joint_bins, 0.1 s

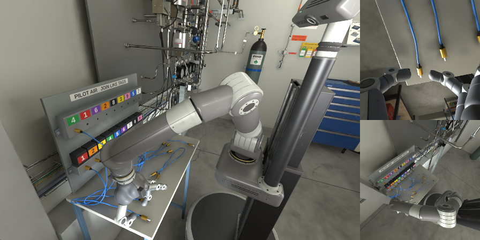R joints -81 41 -39 92 -128 -81 -27, 370 447 768, -16 -10 -98, -11 -99 12, 36, tips 0 -30 158, 30 124 158, 0 28 160, -30 124 157. Torso joints 562. Camera 97 750 1353, 36 -82 -45, -90 -43 6

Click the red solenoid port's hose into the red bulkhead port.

129 130 129 129 128 131 125 47 128 128 128 128 128 128 128 126 128 128 128 128 128
